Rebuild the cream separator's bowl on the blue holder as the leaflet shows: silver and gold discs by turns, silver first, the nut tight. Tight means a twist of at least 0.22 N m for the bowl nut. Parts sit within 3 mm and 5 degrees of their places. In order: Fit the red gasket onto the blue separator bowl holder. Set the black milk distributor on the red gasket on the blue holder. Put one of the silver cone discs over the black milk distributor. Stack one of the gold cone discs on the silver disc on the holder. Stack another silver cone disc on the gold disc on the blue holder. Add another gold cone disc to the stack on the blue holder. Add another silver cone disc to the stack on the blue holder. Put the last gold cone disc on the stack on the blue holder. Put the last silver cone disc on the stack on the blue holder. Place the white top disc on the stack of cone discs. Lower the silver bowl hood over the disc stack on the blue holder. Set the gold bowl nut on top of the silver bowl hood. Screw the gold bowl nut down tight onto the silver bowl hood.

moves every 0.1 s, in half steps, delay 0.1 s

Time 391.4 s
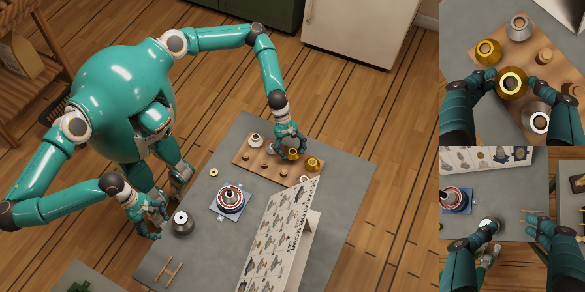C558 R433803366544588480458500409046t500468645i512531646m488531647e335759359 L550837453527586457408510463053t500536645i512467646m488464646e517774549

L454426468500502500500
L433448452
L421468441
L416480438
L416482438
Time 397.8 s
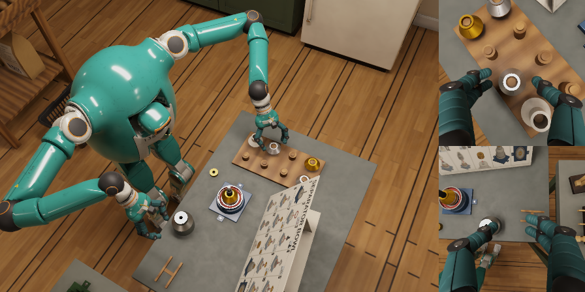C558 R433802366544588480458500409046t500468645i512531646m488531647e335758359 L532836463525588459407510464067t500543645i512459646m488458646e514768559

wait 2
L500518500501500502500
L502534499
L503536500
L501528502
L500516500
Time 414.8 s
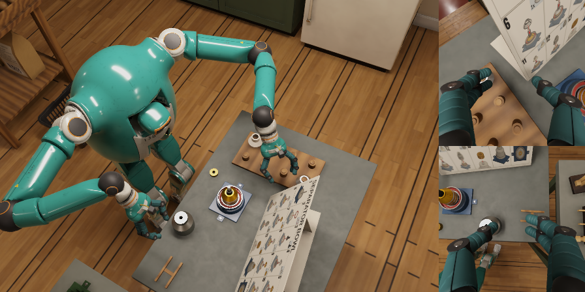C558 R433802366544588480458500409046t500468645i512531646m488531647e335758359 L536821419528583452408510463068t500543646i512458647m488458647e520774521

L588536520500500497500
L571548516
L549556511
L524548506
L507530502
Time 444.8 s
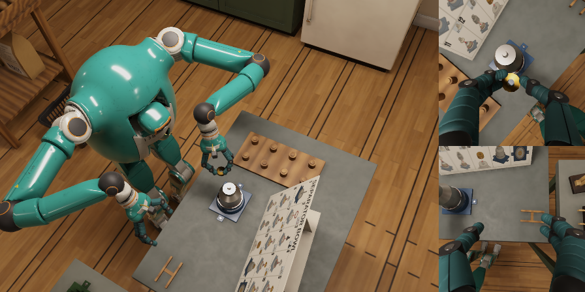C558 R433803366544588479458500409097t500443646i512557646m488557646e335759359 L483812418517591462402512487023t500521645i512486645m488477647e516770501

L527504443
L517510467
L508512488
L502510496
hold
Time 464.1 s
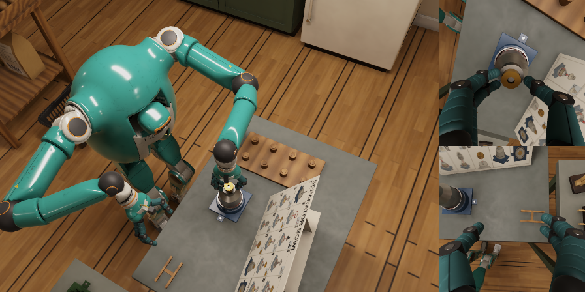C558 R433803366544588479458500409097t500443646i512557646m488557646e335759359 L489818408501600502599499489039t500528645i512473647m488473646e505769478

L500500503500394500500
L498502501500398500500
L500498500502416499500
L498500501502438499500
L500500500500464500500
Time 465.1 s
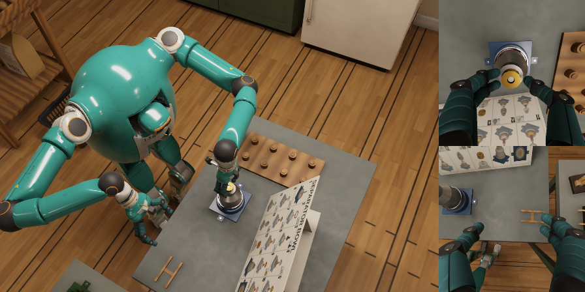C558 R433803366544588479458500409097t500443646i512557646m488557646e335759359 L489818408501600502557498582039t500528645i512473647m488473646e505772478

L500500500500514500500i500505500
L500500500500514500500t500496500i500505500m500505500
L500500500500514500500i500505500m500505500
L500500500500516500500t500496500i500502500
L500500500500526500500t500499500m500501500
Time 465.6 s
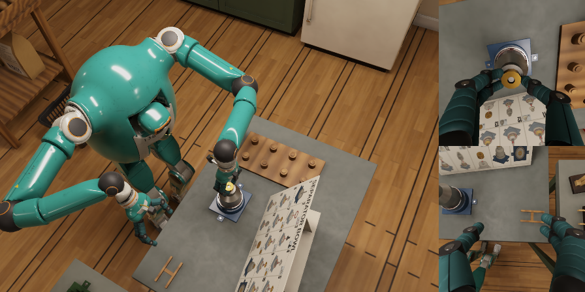C558 R433803366544588479458500409097t500443646i512557646m488557646e335759359 L489818408501600502567498574028t500523645i512479647m488479647e505772478

L501500502500540500500t500494498i500505498m500504498
L500500500500568500500t500489496i500510497m500508497
L502500499500594500500t500492498i500508498m500507498
L502500499500606500500t500492498m500507498
L502500499498608501500i500507498
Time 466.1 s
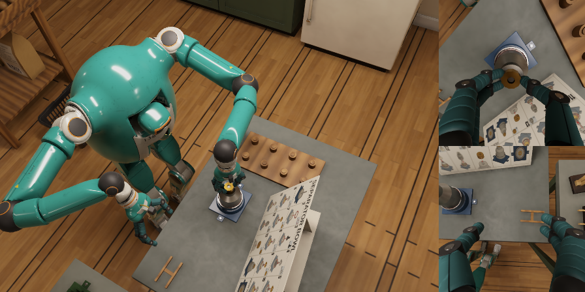C558 R433803366544588480458500409097t500443646i512557646m488557646e335759359 L489818408501600502597499523026t500522645i512479647m488479646e505770478

L500500500500608503500t500492497i500508497
L500500500501606502500t500491497i500509497m500508498
L499500498500608500500
L499500498500608500500t500490497m500509497
L500500500500610500500i500509497
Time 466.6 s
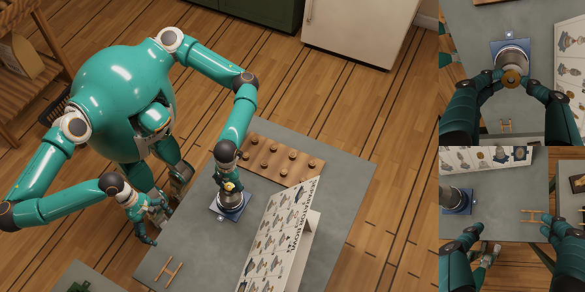C558 R433803366544588479458500409097t500443646i512557646m488557646e335759359 L489818408501600502572501430025t500522645i512479646m488480646e505768478

L500500500500608500500t500489496i500510497m500509497
L500500500500608503500
L499500498500608503500
L499500498500608500500
L500500500500608500500
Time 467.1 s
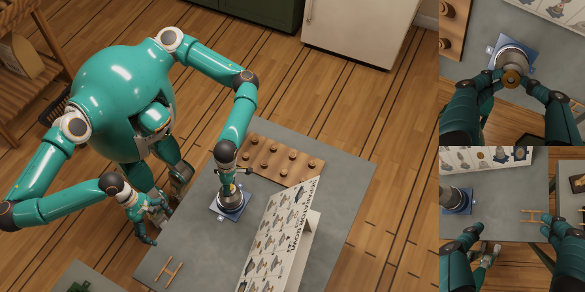C558 R433803366544588479458500409097t500443646i512557646m488557646e335759359 L489818407501600502480502402025t500522645i512479646m488480646e506766478

L498500501500608500500
L498500501498608501500
L500500500500608503500
L500500500501608502500
L498500501500608500500
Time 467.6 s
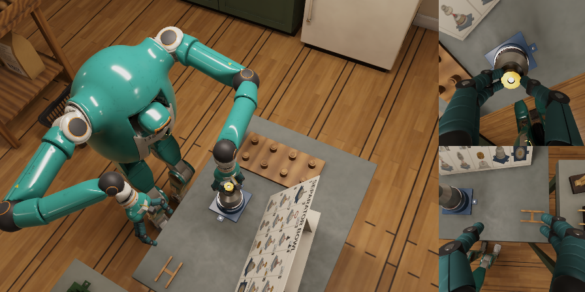C558 R433803366544588479458500409097t500443646i512557646m488557646e335759359 L489818408500600502407501464025t500522645i512480646m488480646e506764479

L498500501500608500500
L500500500501608502500
L500500500500608503500
L501500502498608501500
L501500502500608500500
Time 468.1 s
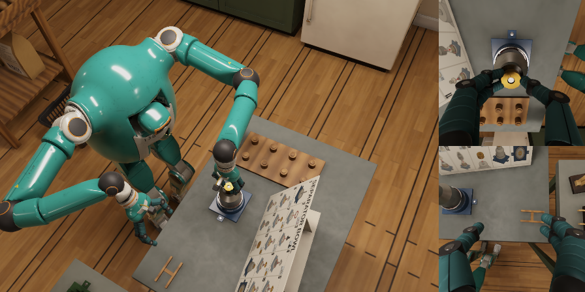C558 R433803366544588479458500409097t500443646i512557646m488557646e335759359 L489818408501600501420500559025t500522645i512480646m488480646e506763479

L500500500500608500500
L500500500501606502500
L500500500501588502500
L500500500500564500500
L500500500500534500500
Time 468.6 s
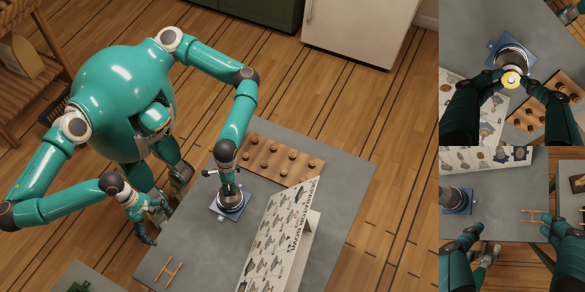C558 R433803366544588479458500409097t500443646i512557646m488557646e335759359 L489819408501600502491498600025t500522645i512480646m488480646e506762479

L500500500500512500500
hold
hold
L500500500500494500500t500495499i500505499m500505499
L500500500500488500500t500501500i500501500m500501500
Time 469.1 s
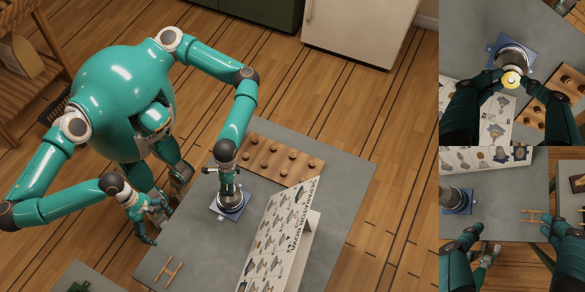C558 R433803366544588479458500409097t500443646i512557646m488557646e335759359 L489819408501600501506499600025t500522645i512480646m488480646e506762479

L500500500500480500500t500501500i500498500m500498500
L500500500500472500500t500502500i500497500m500497500
L498500501500454500500t500503500i500496500m500496500e499510498
L498500501500436500500t500504500i500496500m500496500
L500500500500418500500t500503500i500496500m500496500
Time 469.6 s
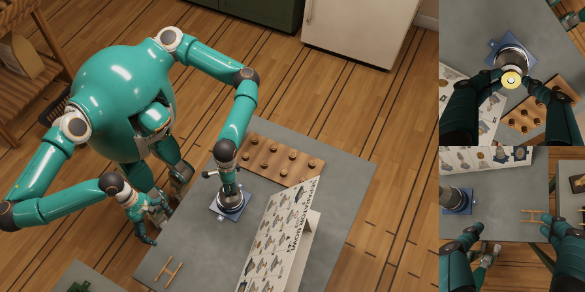C558 R433803366544588479458500409097t500443646i512557646m488557646e335759359 L489818408501600501476499597032t500525645i512476647m488476647e506763479

L499500498500402500500
L499500498502394499500t500501500
L499500498502394499500
L499500498499394498500
L500500500499394498500
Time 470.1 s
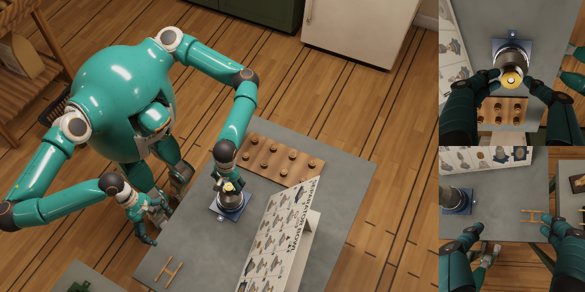C558 R433803366544588479458500409097t500443646i512557646m488557646e335759359 L489818408501600502408500540038t500528645i512473647m488473647e506764479

L500500500500396500500
L502500499500396500500
L500500497502394499500
L500500497502394499500
L500500500499394498500
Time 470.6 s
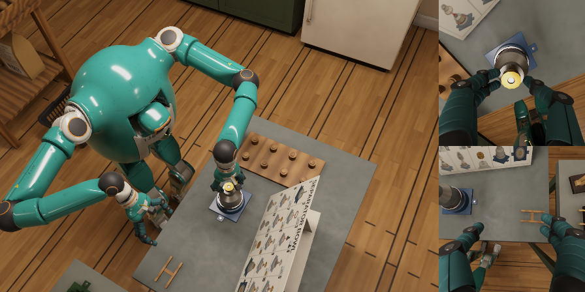C558 R433803366544588479458500409097t500443646i512557646m488557646e335759359 L489818407501600502416502446038t500528645i512473647m488473647e506765479

L501500502499394498500
L503500500502396499500e499512498
L502500499502396499500
L499500498500394500500
L502498499499394498500
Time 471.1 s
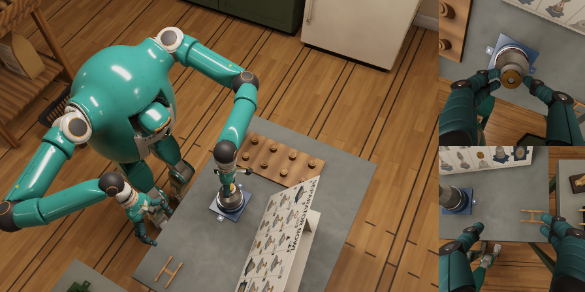C558 R433803366544588480458500409097t500443646i512557646m488557646e335759359 L489819407501600502498502400038t500528645i512473647m488473647e505767478

L503500500500394497500
L501502502502394499500
L501500502500394500500
L501500502500394500500
L501500502499394498500
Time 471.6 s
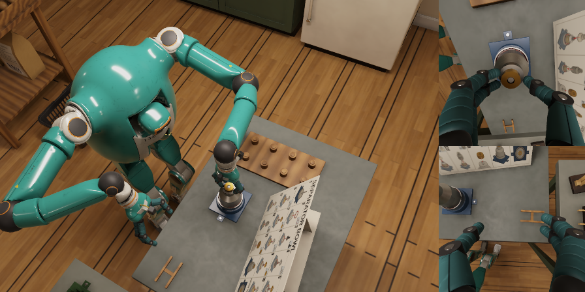C558 R433803366544588479458500409097t500443646i512557646m488557646e335759359 L489818408501600502582500443038t500528645i512473647m488473647e505768478

L500500500499394498500
L500500500500396500500
L498500501500394500500e496514498
L500500503502394499500
L500500503502396499500
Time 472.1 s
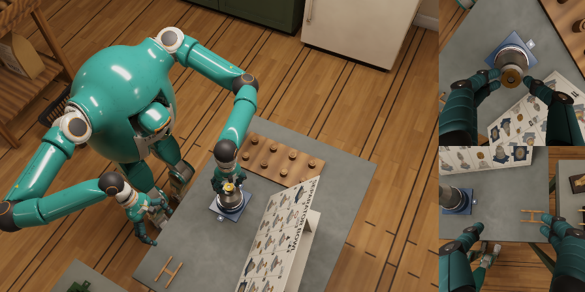C558 R433802366544588479458500409097t500443646i512557646m488557646e335759359 L489818408501600501593499537038t500528645i512473647m488473647e505770479

L500500500500414500500
L500500500500438500500
L500500500500466500500
hold
hold
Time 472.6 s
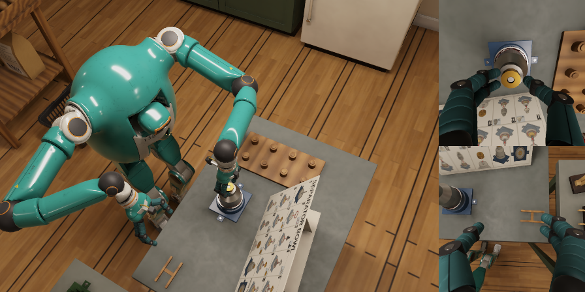C558 R433803366544588480458500409097t500443646i512557646m488557646e335759359 L489818408501600502557498582038t500528645i512473647m488473647e505772479

L500500500500506500500t500496500i500504500m500504500
L500500500500512500500i500505500m500505500
L500500500500514500500t500496500i500505500m500505500
L500500500500514500500t500496500i500505500m500505500
L500500500500514500500t500496500i500505500m500505500
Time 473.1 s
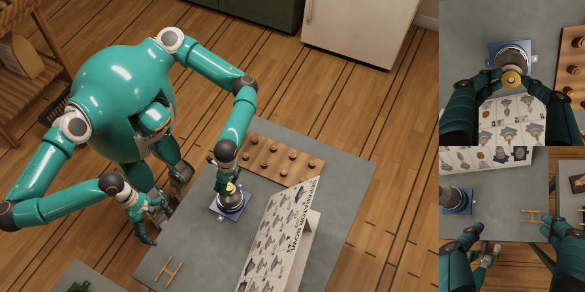C558 R433803366544588479458500409097t500443646i512557646m488557646e335759359 L489818408501600502563498577030t500524645i512477647m488477647e505772479

L500500500500516500500t500499500i500501500m500501500
L500500500500526500500t500495498i500504498m500504498
L500500500500540500500t500490496i500508497m500507497
L500500500500568500500t500487496i500511497m500509497
L500500500500594500500i500510497
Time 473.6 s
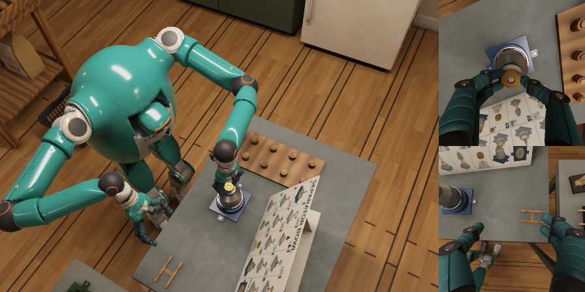C558 R433803366544588479458500409097t500443646i512557646m488557646e335759359 L489819408501600502582498557026t500522645i512479646m488479646e505771479

L500500500500606500500i500510497m500509497
L500500500501608502500
L500500500501608502500t500489496
L500500500500606503500
L500500500498608501500
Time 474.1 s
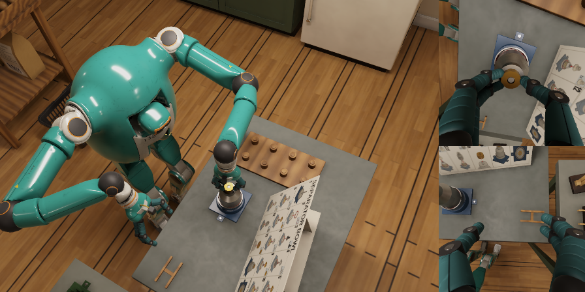C558 R433803365544588479458500409097t500443646i512557646m488557646e335759359 L489819408501600502593500464025t500522645i512479646m488480646e505769478

L500500500500608500500
L500500500500608500500
L500500500500608500500
L500500500500608500500
L500500500501608502500
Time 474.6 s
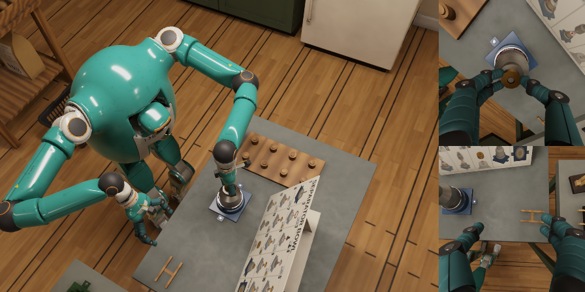C558 R433803366544588479458500409097t500443646i512557646m488557646e335759359 L489819407501600501520501402025t500521645i512479646m488480646e505767479

L500500500501608502500
L500500500498608501500
L500500500498608501500
L500500500501608502500
L500500500501606502500
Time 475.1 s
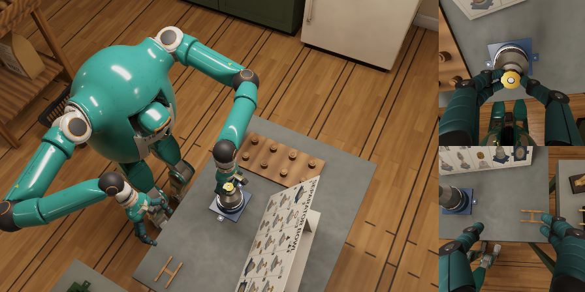C558 R433803366544588479458500409097t500443646i512557646m488557646e335759359 L489819408501600501428502431025t500521645i512479646m488480646e506765479

L500500500500608500500
L500500500498608501500
L500500500498608501500
L500500500501608502500e501504502
L501500502501608502500
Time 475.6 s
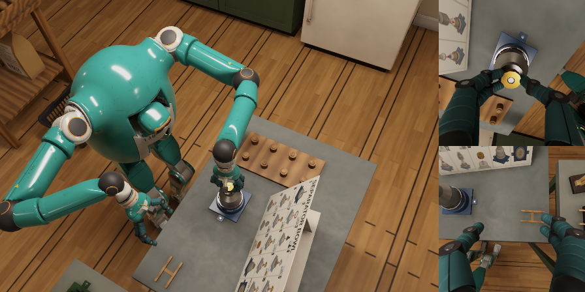C558 R433803366544588479458500409097t500443646i512557646m488557646e335759359 L489819408501600501403501523025t500522645i512479646m488480646e506764479

L500500500501608502500
L500500500498608501500
L500500500498608501500
L500500500500604500500
L500500500500588500500
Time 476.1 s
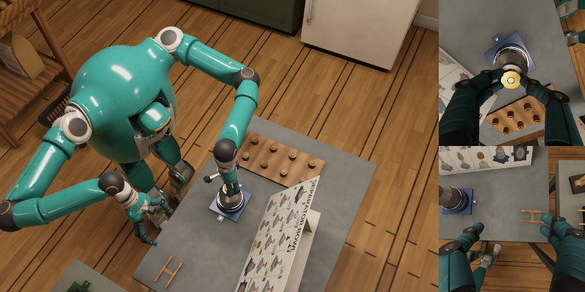C558 R433802366544588479458500409097t500443646i512557646m488557646e335759359 L489819408501600501467499594025t500522645i512479646m488480646e506764479

L500500500501564502500
L500500500501536502500
hold
hold
hold
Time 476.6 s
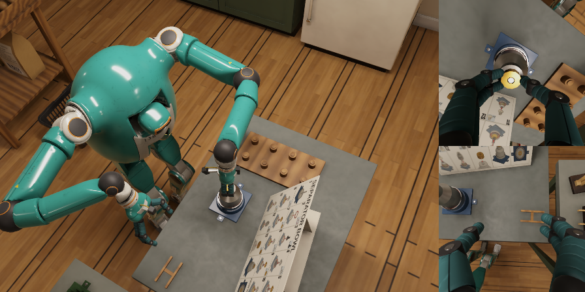C558 R433803366544588479458500409097t500443646i512557646m488557646e335759359 L489819408500600502506498600025t500522645i512479646m488480646e506763479

L498500501500494500500t500494498i500505499m500504499
L498500501500488500500t500501500i500501500m500501500
L500500500500480500500t500502500i500498500m500499500
L500500500500472500500t500503500i500497500m500498500
L498500501502454499500t500503500i500496500m500496500
